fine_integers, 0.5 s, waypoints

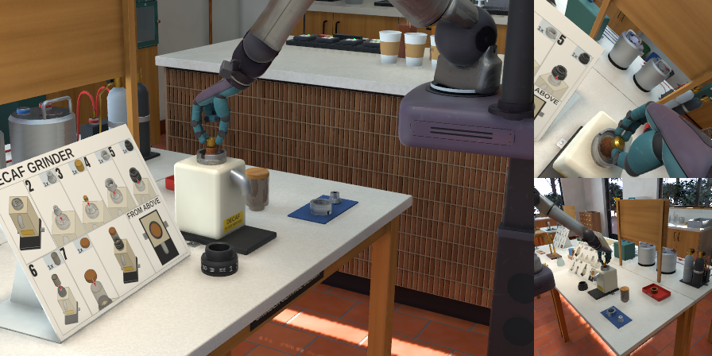R 568 73 222, 0 -1 -100, 100 -6 0, 19, tips 15 30 124, 24 64 125, 6 63 125, -10 40 66, -21 39 59. Base. Camera -216 1616 675, 37 -88 -30, -92 -39 1
56838,7253,22201,22859,21484,-98,1861,1515,2951,12422,2407,6370,12548,610,6255,12523,-958,3993,6576,-2142,3883,5926,0,0,0

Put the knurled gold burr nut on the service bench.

56875,7332,22248,22431,21941,-134,0,1645,4352,12087,2240,5415,12350,600,5398,12297,-958,3993,6276,-2042,3983,5726,-12,-4,1
